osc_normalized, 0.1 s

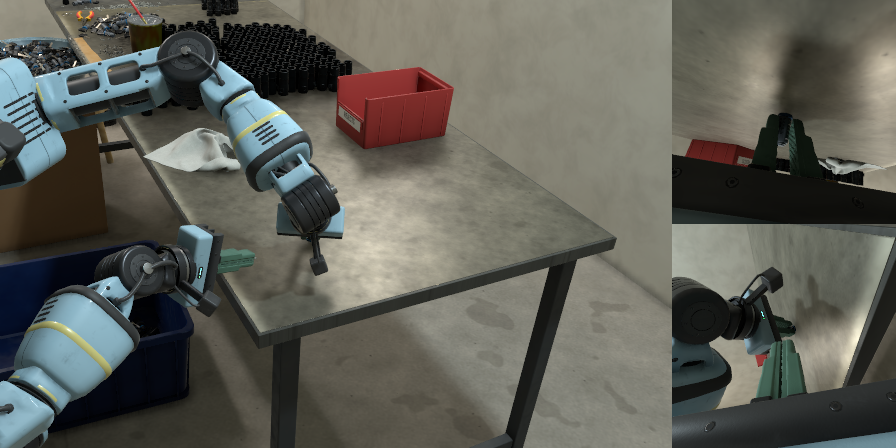R 530 264 80, 44 85 -29, -8 -28 -96, 0. L 572 464 20, -20 68 -70, -96 -29 0, 13. Camera 912 -612 735, -22 82 -52, 95 30 7

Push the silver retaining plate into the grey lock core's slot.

[0.000, 0.000, 0.000, 0.000, 0.000, 0.000, 1.00, 0.000, 0.000, 0.019, 0.000, 0.000, 0.000, 1.00]
